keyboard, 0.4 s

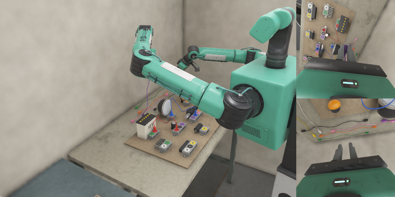R 157 661 1607, -47 83 30, -54 0 -84, 22. L -47 509 1336, -7 98 -16, -91 0 41, 11. Base. Camera 1740, -3 46 89, 100 6 0

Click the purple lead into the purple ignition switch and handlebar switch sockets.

R> a59 f20 s51 i4 q7 j7 L> d3 r91 w23 i11 q3 l5 x11
